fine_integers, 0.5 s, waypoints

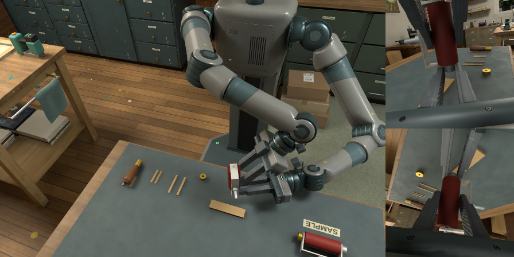R 640 112 150, 31 -59 -74, 88 47 0, 39. L 640 111 83, 46 -89 -3, -89 -46 0, 21. Camera 1150 227 915, -62 -31 -72, -37 93 -7
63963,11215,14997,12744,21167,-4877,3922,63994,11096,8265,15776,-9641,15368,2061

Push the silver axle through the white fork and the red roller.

63922,11345,15014,12562,21070,-5036,5422,64046,11029,8519,15614,-9405,15515,0
